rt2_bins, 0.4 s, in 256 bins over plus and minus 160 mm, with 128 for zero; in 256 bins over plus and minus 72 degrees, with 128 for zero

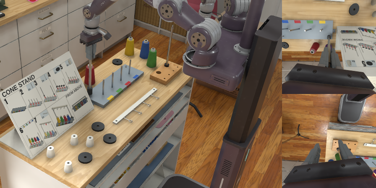R 264 -367 202, 0 0 -100, -26 97 -1, 60. L 578 195 226, 1 1 -100, 18 98 1, 11. Base. Camera -371 1495 1188, 37 -72 -59, -85 -51 9

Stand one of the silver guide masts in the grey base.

0 128 128 128 128 128 128 93 128 128 125 128 128 128 255 128 128 128
